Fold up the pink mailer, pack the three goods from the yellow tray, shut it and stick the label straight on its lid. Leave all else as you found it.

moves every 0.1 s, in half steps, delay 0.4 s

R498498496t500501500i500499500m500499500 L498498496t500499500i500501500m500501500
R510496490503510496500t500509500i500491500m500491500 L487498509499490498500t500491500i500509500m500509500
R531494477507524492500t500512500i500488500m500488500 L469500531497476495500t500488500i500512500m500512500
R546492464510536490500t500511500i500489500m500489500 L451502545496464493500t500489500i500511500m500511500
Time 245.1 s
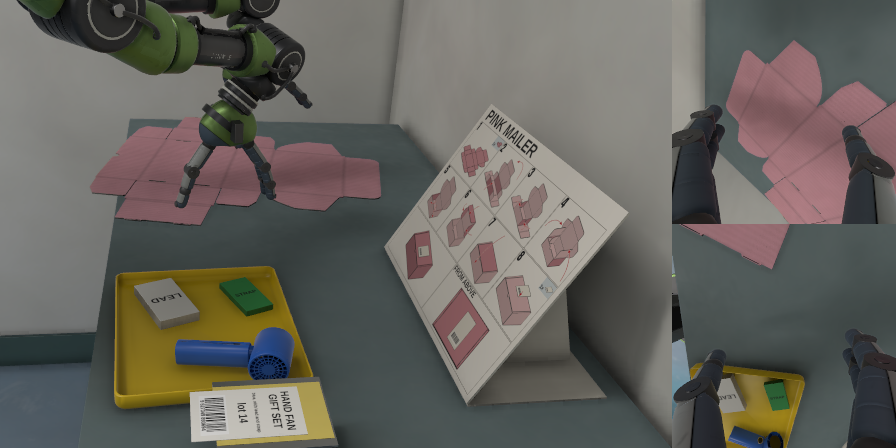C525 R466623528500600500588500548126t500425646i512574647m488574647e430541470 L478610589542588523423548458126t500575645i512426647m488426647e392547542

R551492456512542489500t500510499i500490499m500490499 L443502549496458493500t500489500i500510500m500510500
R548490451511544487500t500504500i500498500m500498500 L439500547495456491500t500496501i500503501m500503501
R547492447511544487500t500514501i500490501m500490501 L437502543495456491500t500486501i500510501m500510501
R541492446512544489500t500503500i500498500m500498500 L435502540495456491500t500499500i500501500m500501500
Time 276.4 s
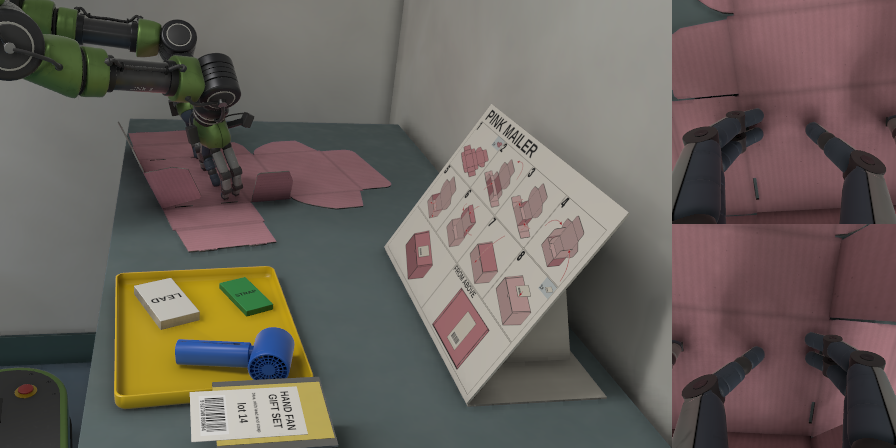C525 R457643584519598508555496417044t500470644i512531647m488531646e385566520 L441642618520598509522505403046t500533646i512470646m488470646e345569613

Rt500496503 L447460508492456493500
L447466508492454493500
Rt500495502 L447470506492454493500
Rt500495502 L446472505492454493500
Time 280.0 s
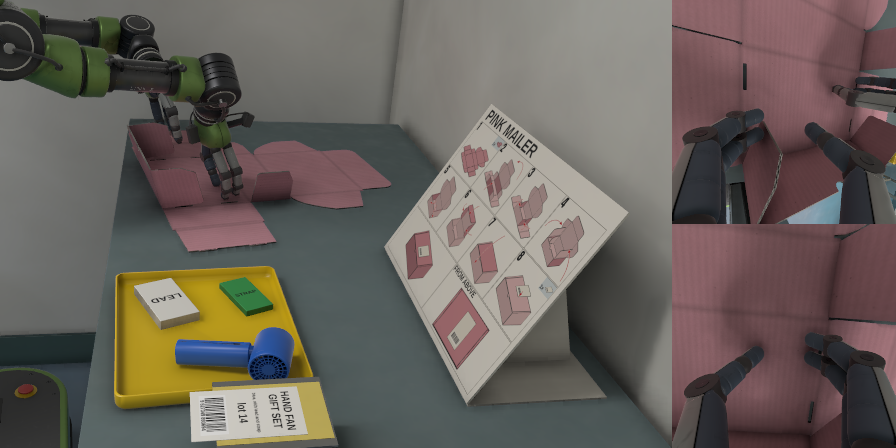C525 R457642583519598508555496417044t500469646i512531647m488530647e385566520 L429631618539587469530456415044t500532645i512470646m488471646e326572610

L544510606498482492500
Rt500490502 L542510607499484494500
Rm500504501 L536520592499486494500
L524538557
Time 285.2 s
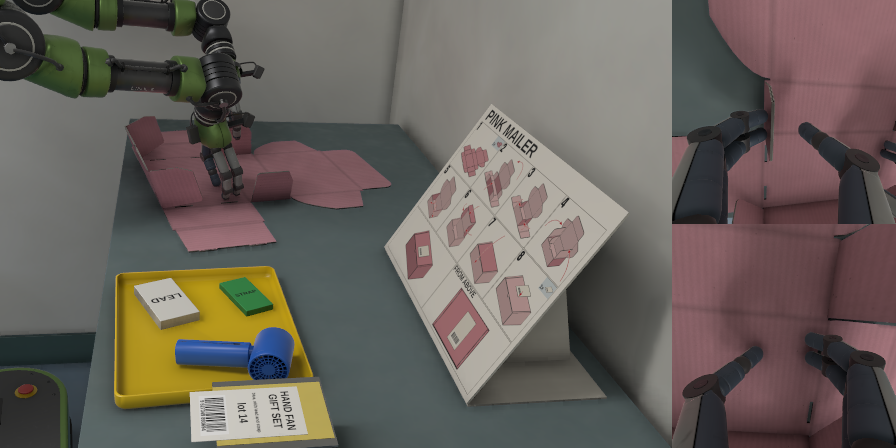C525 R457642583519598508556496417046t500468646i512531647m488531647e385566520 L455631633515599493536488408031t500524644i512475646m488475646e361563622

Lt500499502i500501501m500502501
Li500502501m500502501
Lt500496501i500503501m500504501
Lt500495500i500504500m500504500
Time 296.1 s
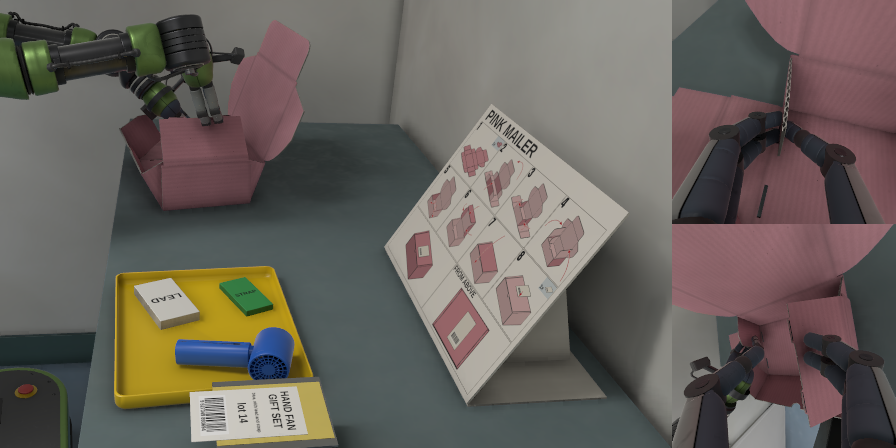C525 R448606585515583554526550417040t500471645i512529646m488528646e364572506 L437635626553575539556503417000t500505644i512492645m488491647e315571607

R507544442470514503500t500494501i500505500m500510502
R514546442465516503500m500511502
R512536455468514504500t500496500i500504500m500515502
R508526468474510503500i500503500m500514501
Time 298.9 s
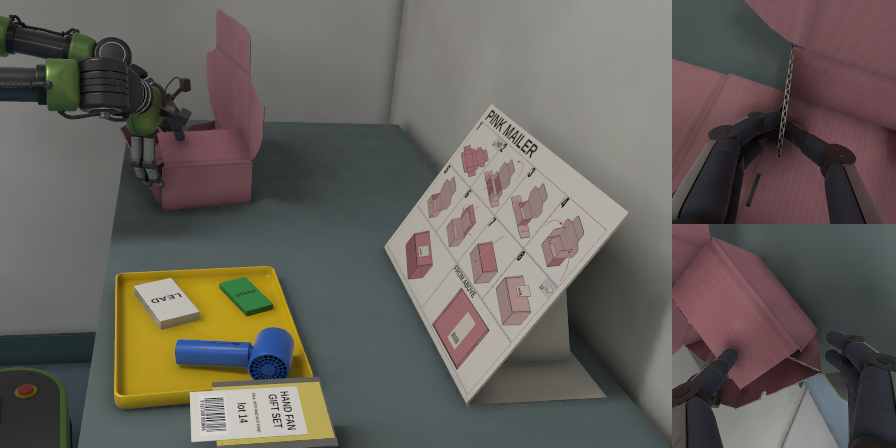C525 R434623563521589541474546415098t500439645i512554647m488554647e337569496 L435640625549579537561500421000t500504643i512491645m488490648e315572607

R506504511506498499500t500527498i500481499m500479499
R509506509505488497500t500513499i500492499m500489499
R511506508505484497500t500515497i500487498m500485498
R511506508506480494500t500510498i500489498m500488498
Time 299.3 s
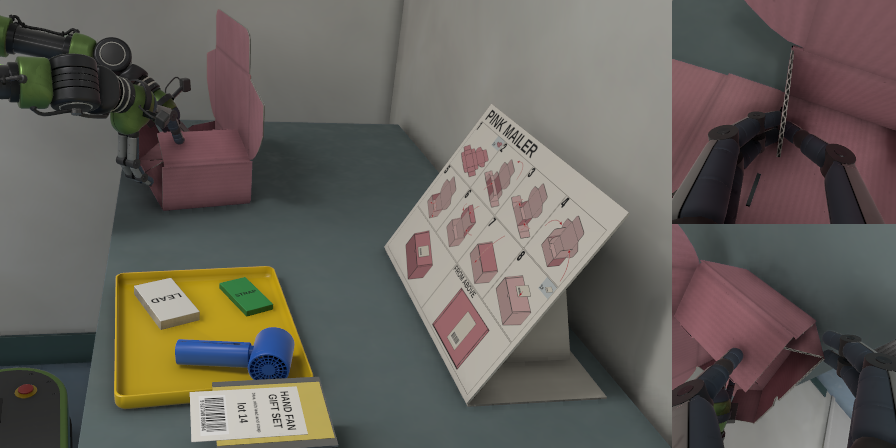C525 R431623564530587539454549426077t500452646i512545647m488546647e332567489 L435640625549579537561500421000t500504643i512491645m488490648e315572607

R512506509506480494500t500504499i500494499m500494499
R512504509506480494500t500496501i500500501m500502501
R516504512503480494500t500488502i500507501m500511501
R518506513502480495500t500492502i500501501m500507501
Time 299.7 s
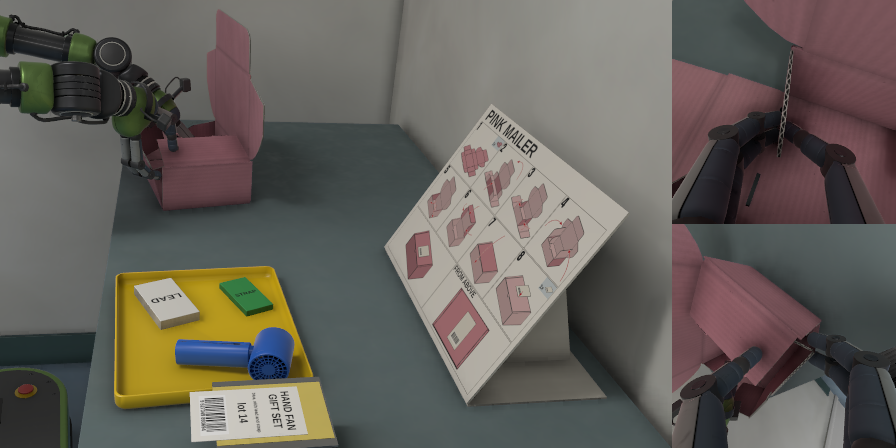C525 R432624565530585543460552425045t500470644i512533646m488531646e333568492 L435640625549579537561500421000t500504643i512491645m488490648e315572607

R518510516496478497500t500492501i500500501m500507500
R513512516494480501500
R508510511492486502500t500496500i500496500
Rt500499500i500499500
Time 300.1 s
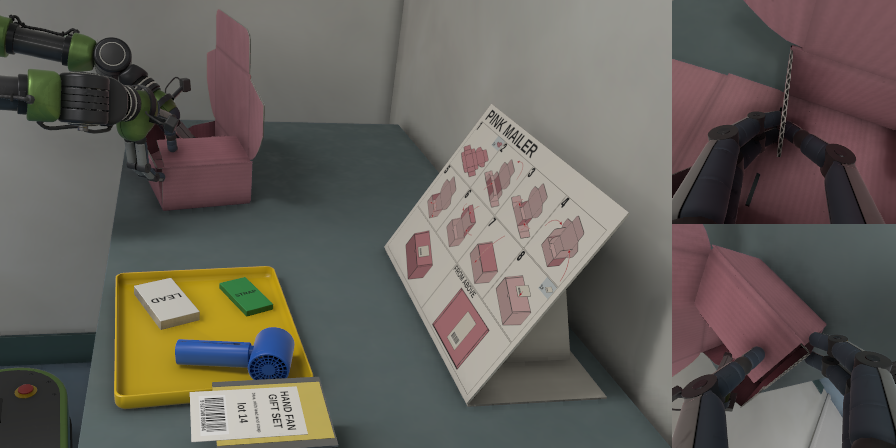C525 R433624565527583549469555423049t500468645i512537646m488532646e334568494 L435640625549579537561500421000t500504643i512491645m488490648e315572607

R504504507t500506499i500496499m500496500
R504504507500498500500t500512498i500492499m500491499
Rt500518497i500487499m500487499
Rt500514498i500488499m500489499
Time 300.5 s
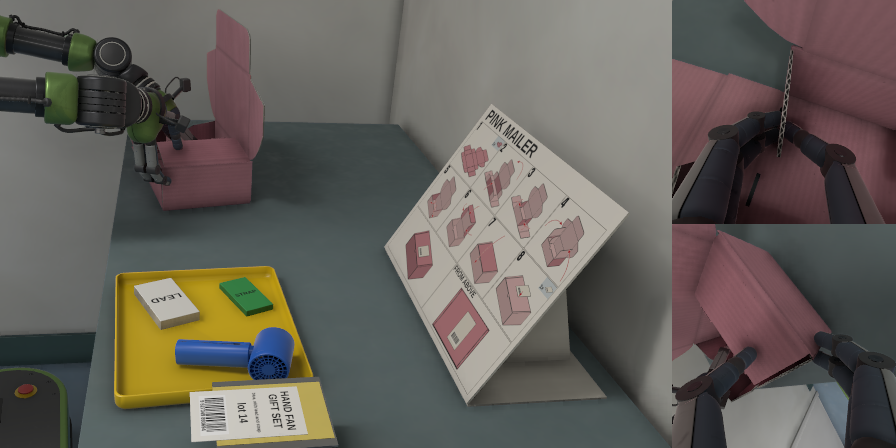C525 R435625566522584549478553418062t500460646i512541647m488538646e339570497 L435640625549579537561500421000t500504643i512491645m488490648e315572607

R503502505t500508499i500489499m500492499
Rt500499501i500493500m500498500
Rt500496501i500495500m500499500
R504502507496500500500t500498500i500497500
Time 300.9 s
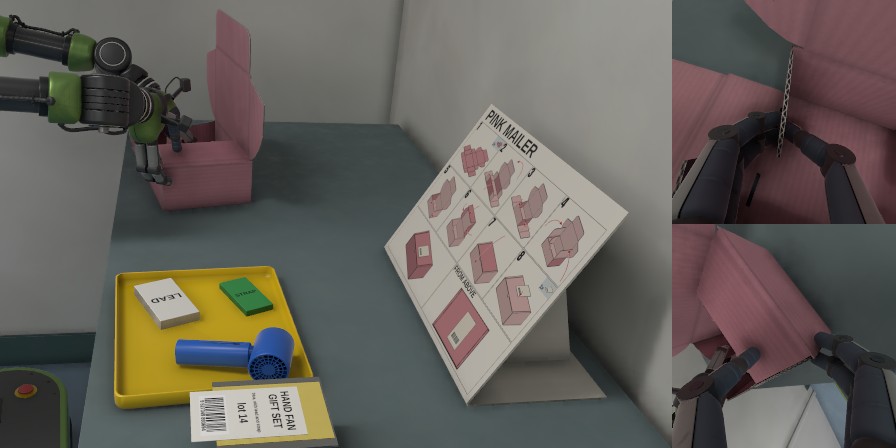C525 R435626567521585548479552417049t500470644i512540646m488533646e340570497 L435640625549579537561500421000t500504643i512491645m488490648e315572607

R503508510486498503500t500501500i500499500m500499500
R504512512478498505500t500501500i500501500m500501500
R504514512473498508500
R502516508473500508500t500499500i500501500m500502500
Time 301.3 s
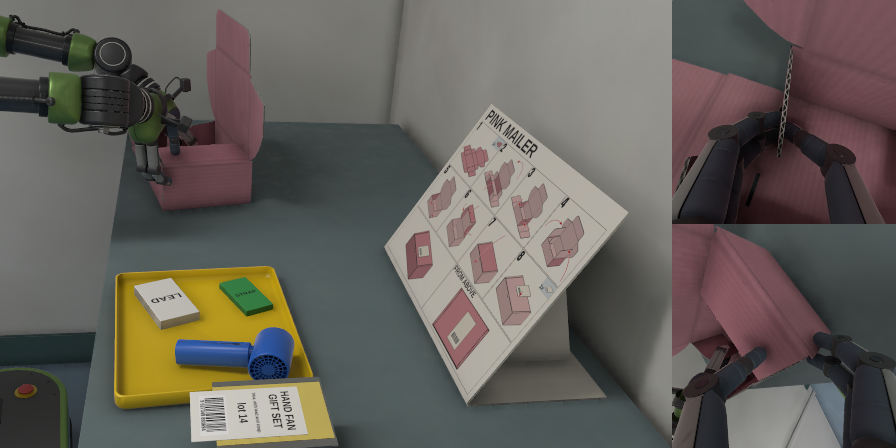C525 R435626567521585548479552417048t500471644i512540646m488532646e340570497 L435640625549579537561500421000t500504643i512491645m488490648e315572607

R500514504473504508500t500497500i500502500m500503500
R500514500477506508500t500495500i500505500m500505500
R501510497480502509500t500495500
R503508494484494509500t500489501i500505500m500506500
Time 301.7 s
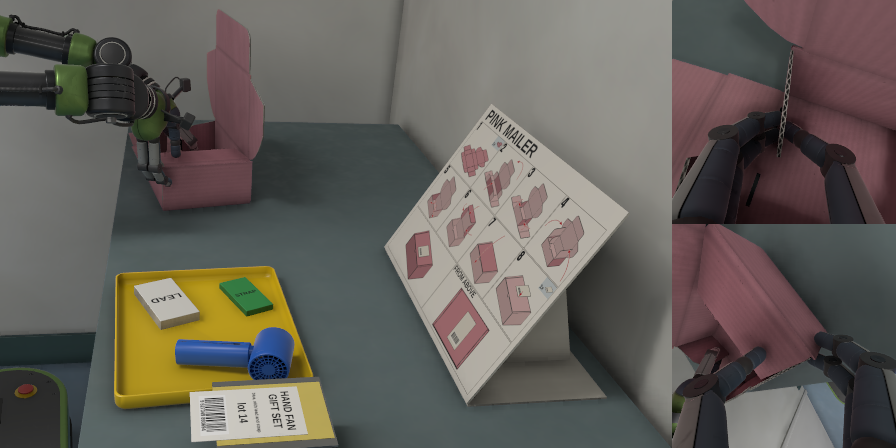C525 R435627567519590539479543412048t500472644i512541646m488533646e343570497 L435640625549579537561500421000t500504643i512491645m488490648e315572607

R508508493486488508500t500488501i500501500 L497520499
R510508493488482507500t500486501i500501500m500505500
R511506494490480507500t500489501i500498500
R512506496491478505500t500495501i500494500m500500501
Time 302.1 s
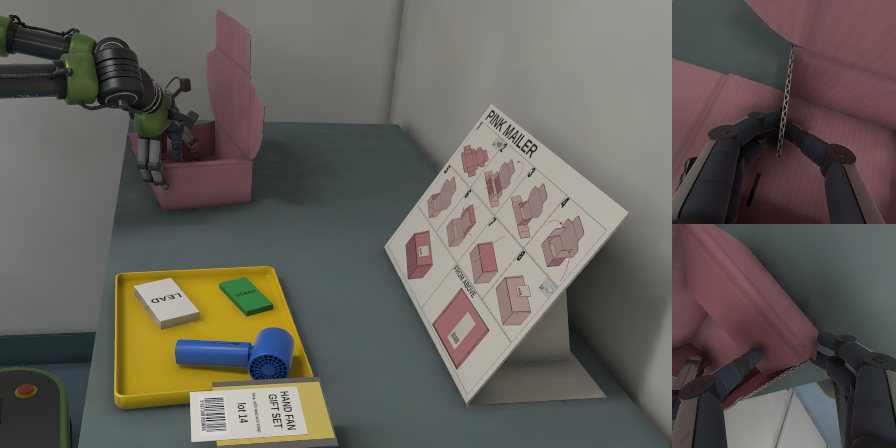C525 R434629567515595526476529407056t500467644i512545646m488537646e346571497 L435640625549579537561500421000t500504643i512491645m488490648e315572607

R512508501494472501500t500499501
R513508502495466496500t500499500i500495500m500496500
R514510504495464491500t500503500i500499500m500498500
R513510507494466489500t500507500i500497500m500496499
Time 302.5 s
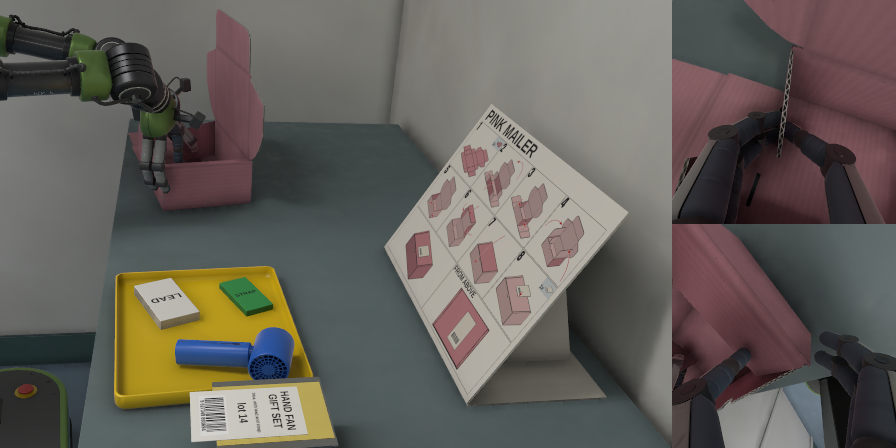C525 R435630565509597520483522404074t500453645i512546646m488542646e350571499 L435640625549579537561500421000t500504643i512491645m488490648e315572607

R511510508494470485500
R508510507494472481500t500508500i500496500m500496500
R508510507495476478500t500507500i500495500m500496500
R508510507493478474500t500507500i500495500m500496500
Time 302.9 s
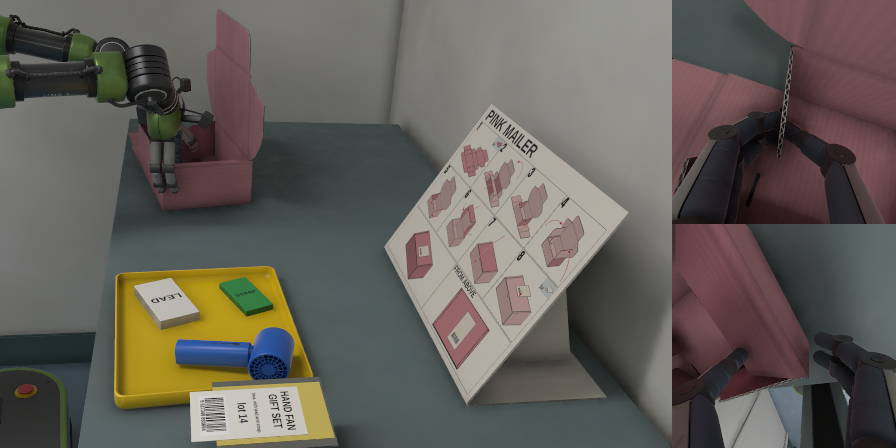C525 R437631565507598519501519402072t500451645i512541646m488540647e355572502 L435640625549579537561500421000t500504643i512491645m488490648e315572607

R508512507494480472500t500506500i500495500m500495500
R506512506491484471500t500506500i500495500m500495500
R507512505491486471500t500505500i500495500m500495500
R507512505486490471500t500505500i500495500m500495500
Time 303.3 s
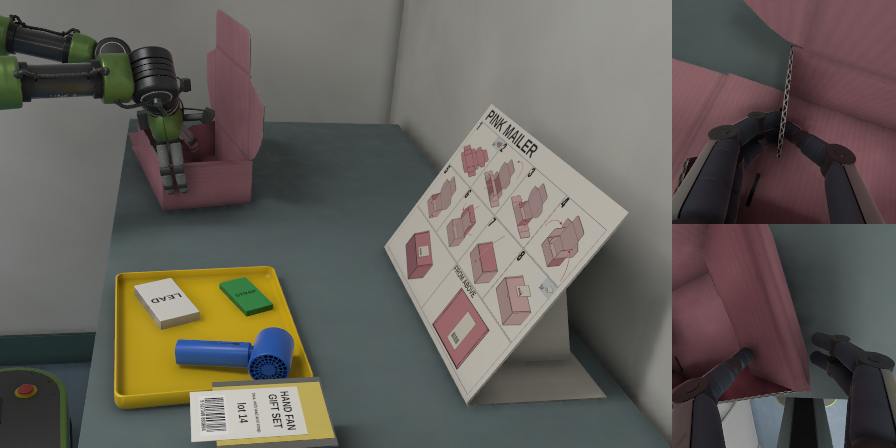C525 R438632566514597518520515403061t500458645i512537646m488536646e357572503 L435640625549579537561500421000t500504643i512491645m488490648e315572607

R507514505480496472500t500505500i500495500m500495500
R506514503476500472500t500505500m500495500
R505516502471506475500t500505499i500496499m500495499
R504512500478506480500t500505499i500496499m500495499
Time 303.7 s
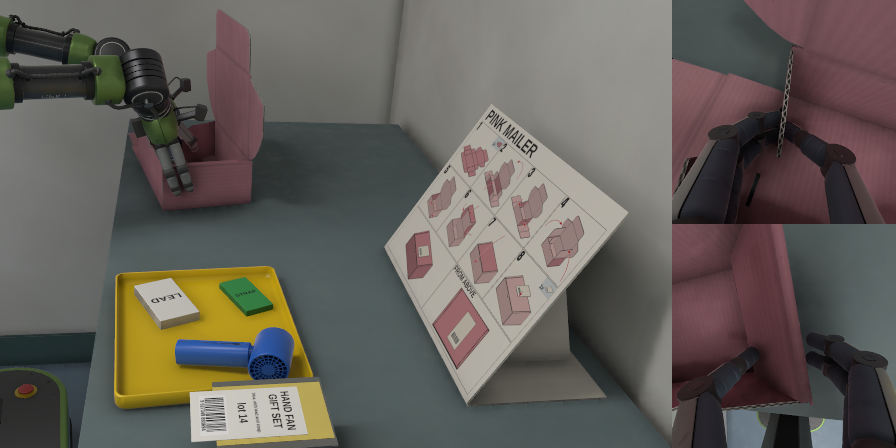C525 R440634567530594516533505406048t500465645i512531646m488530646e354572501 L435640625549579537561500421000t500504643i512491645m488490648e315572607

R505506497493502490500
R505498493509494500500t500503500i500497500m500496500
R506496490517490507500t500504500i500496500m500495500
R505494488520490507500t500504500i500498500m500497500
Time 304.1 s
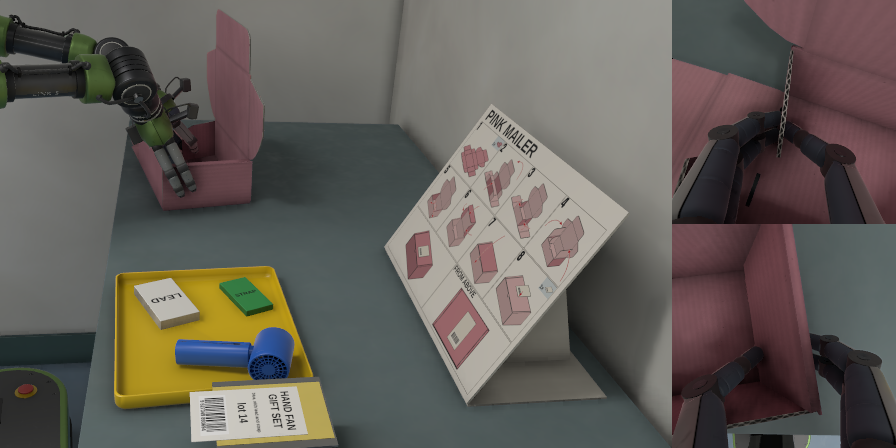C525 R441636567543590504532489406040t500469645i512527646m488526646e353572500 L435640625549579537561500421000t500504643i512491645m488490648e315572607

R505494488521490509500i500498500m500498500
R505494488521490509500t500505500i500498500m500498500
R505496488521488509500
R503496489520490507500t500505499i500498500m500498500
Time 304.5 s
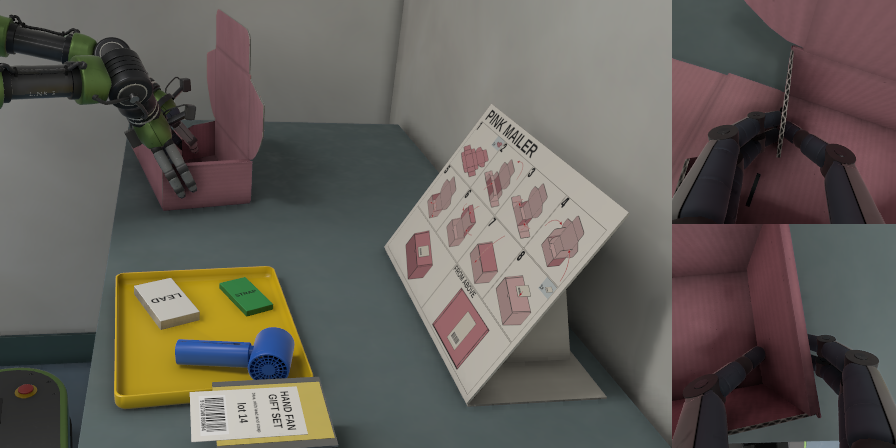C525 R441637566546589505533488407035t500471645i512523646m488522646e352572499 L435640625549579537561500421000t500504643i512491645m488490648e315572607

R502496492515492508500t500506499i500498500m500498500
R503496496512494505500t500507498i500497499m500497499
R502498499509494504500t500508498i500497499m500497499
Rt500509498i500496499m500496499
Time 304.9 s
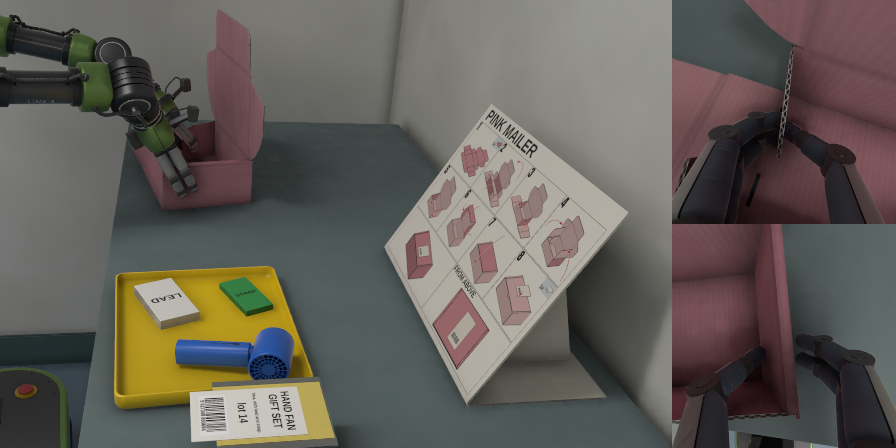C525 R442636565540590520540503409030t500472645i512520646m488519646e351572500 L435640625549579537561500421000t500504643i512491645m488490648e315572607

Rt500509498i500496500
Rt500509498i500496500m500496500
R500500500t500509497i500496499m500495499 L500500500500500500500
Rt500510497i500495499m500494499
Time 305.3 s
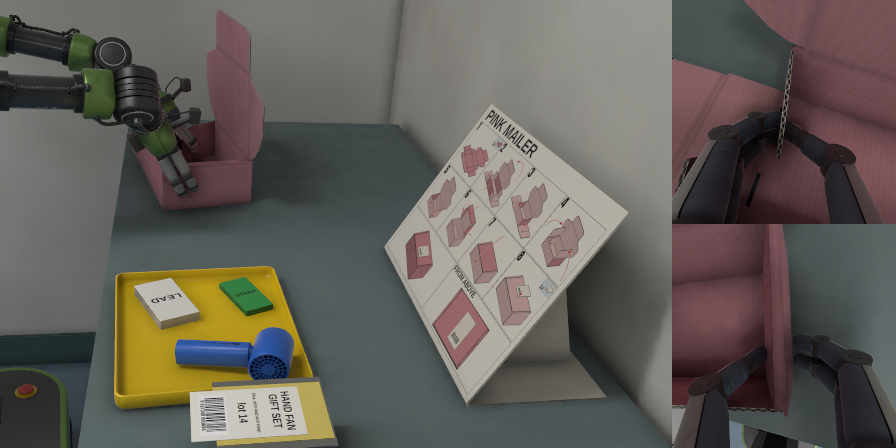C525 R442635564536589528544511411025t500475645i512518645m488516645e351572501 L435640625549579537561500421000t500504643i512491645m488490648e315572607

Rt500509497i500494498m500493498
Rt500508498i500493498m500492498 L500504500
Rt500508498i500492498m500491497
Rt500508498i500492498m500490497
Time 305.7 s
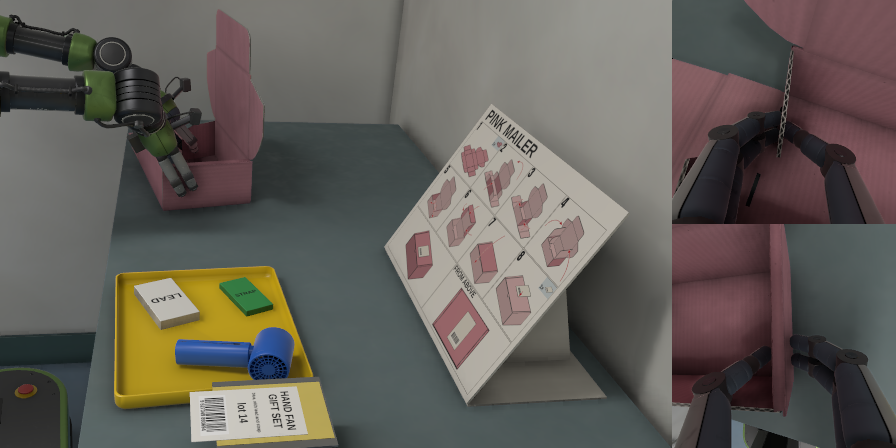C525 R442635564536589529544511411016t500481644i512514645m488514645e351572500 L435639625549579537561500421000t500504643i512491645m488490648e315572607

R499500503t500508497i500491497m500490496
Rt500508497i500490497m500489496
Rt500509497m500488496 L497510499
R499498503504498503500t500510496i500490496 L495520498496502505500
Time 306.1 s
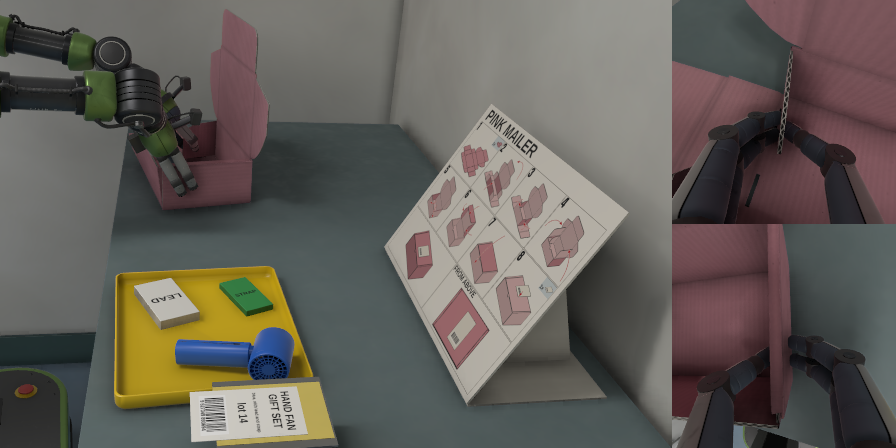C525 R442635564536589529544511411008t500486643i512511644m488511645e351572500 L435639625549579538561500421000t500504643i512491645m488490648e315572607

R501496502509496504500i500489496m500487495 L491530500492502507500
R501494502512494505500t500512495i500487495m500486494 L491530500
R501494502512494505500t500513495m500485494
Rt500514494 L493526499497500506500
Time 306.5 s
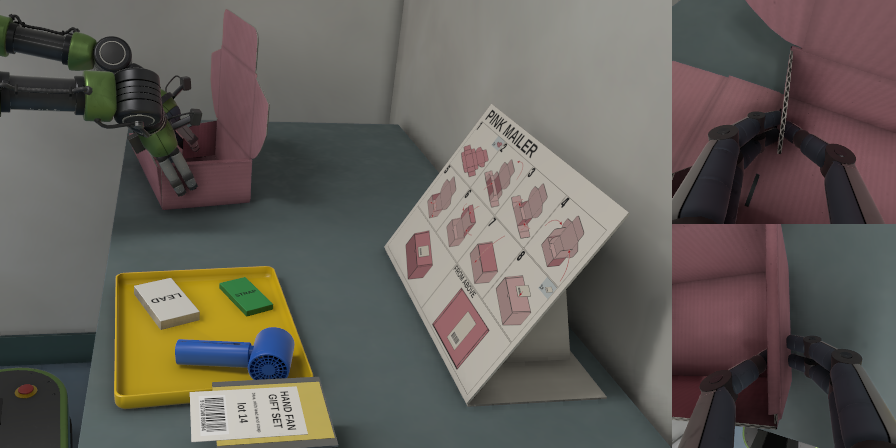C525 R442635564536589529544511411005t500488643i512510644m488509645e351572501 L435639625549579537561500421000t500504643i512491645m488490648e315572607

Rt500515493i500487494m500485493
Rt500516492i500486494m500484493
hold
Rt500518491i500485493m500483492
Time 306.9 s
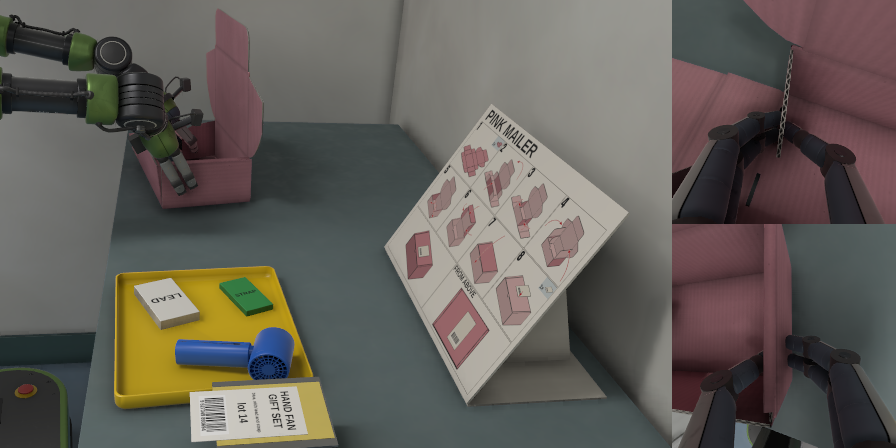C525 R442635564533588534546517413005t500487643i512509644m488509645e352572501 L435640625549580536560499420000t500504643i512491645m488490648e315571607

R500500504 Lt500483491i500514495m500518492
R500504504497500499500 L495524498t500494498i500505499m500506498
R500508504495502498500 Lt500501500i500499500m500499500
R499510507491504496500 L496522500t500502500i500498500m500498500
R499510507491506496500t500518491i500484493m500482491 L497510499t500503500i500497500m500497500
R499512507490506494500 L497486499t500504500i500496500m500496501
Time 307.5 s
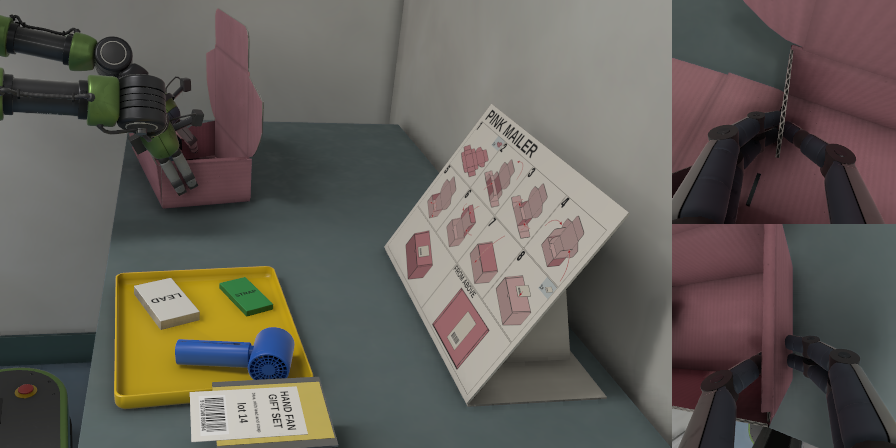C525 R442635563532588535546518413004t500487643i512508644m488508645e352572501 L435640625548580536561499420000t500504643i512491645m488490648e315572607

R498516505491506496500 L496460497t500508501i500495501m500494500
R498516505492504498500 L499434498t500508501i500497501m500495499
L499426498498500501500i500500501m500498498
Rt500519490i500485493m500484493 L500424496t500503501m500501499
